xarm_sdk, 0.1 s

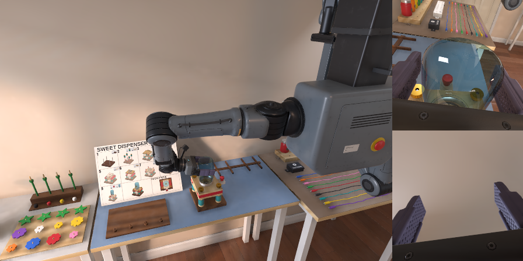R 513 -245 473, 95 6 31, 10 87 -49, 94. L 316 362 203, -3 -98 -20, -100 3 0, 94. Base. Camera -555 608 845, 88 -19 -44, -22 -98 -2
right.set_servo_cartesian([513.3, -245.0, 472.6, -58.0, 54.8, -59.1])
right.set_gripper_position(850)
left.set_servo_cartesian([316.4, 361.5, 202.7, 179.6, -78.4, -91.4])
left.set_gripper_position(850)
base.move(0.0, 0.0, 0.0)

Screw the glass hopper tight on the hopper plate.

right.set_servo_cartesian([513.3, -245.1, 472.7, -58.0, 54.8, -59.1])
left.set_servo_cartesian([317.0, 361.8, 206.8, 180.0, -69.9, -91.2])
base.move(-0.1, 0.0, 0.0)
